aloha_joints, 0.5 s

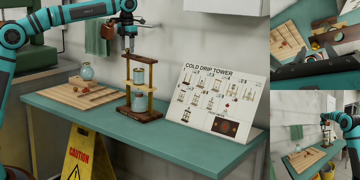R joints 19 14 68 0 98 159, 745 -236 1104, 0 0 -100, 3 -100 0, 62. Camera -263 -1679 1466, 56 77 -31, 81 -59 0
[0.332, 0.240, 1.185, 0.002, 1.716, 2.781, 0.56]

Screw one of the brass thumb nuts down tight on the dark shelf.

[0.331, 0.243, 1.181, 0.000, 1.720, 1.619, 0.57]
